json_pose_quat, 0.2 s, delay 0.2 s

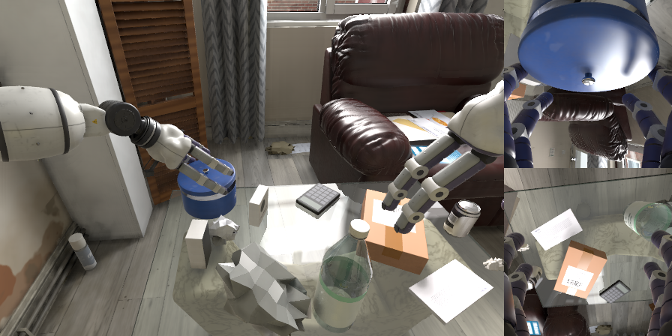R 630 -342 737, 0 0 -100, -8 100 0, 202, tips 29 -117 235, 29 116 235, -29 116 235, -29 -116 235. L 981 226 568, 46 -52 -72, 75 66 0, 195, tips 29 111 235, 29 -110 235, -29 -79 241, -29 78 241. Camera 231 8 1082, 82 8 -56, 9 -100 0
{"right": {"position": [0.630, -0.342, 0.737], "rotation": [0.000, -0.040, 0.999, 0.000], "gripper": 0.202, "thumb": [0.029, -0.117, 0.235], "index": [0.029, 0.116, 0.235], "middle": [-0.029, 0.116, 0.235], "ring": [-0.029, -0.116, 0.235]}, "left": {"position": [0.981, 0.226, 0.568], "rotation": [0.343, 0.379, 0.845, -0.156], "gripper": 0.195, "thumb": [0.029, 0.111, 0.235], "index": [0.029, -0.110, 0.235], "middle": [-0.029, -0.079, 0.241], "ring": [-0.029, 0.078, 0.241]}}

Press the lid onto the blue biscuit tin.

{"right": {"position": [0.631, -0.342, 0.736]}, "left": {"position": [0.979, 0.227, 0.550], "rotation": [0.342, 0.376, 0.848, -0.151], "gripper": 0.180, "thumb": [0.029, 0.092, 0.239], "index": [0.029, -0.079, 0.240]}}
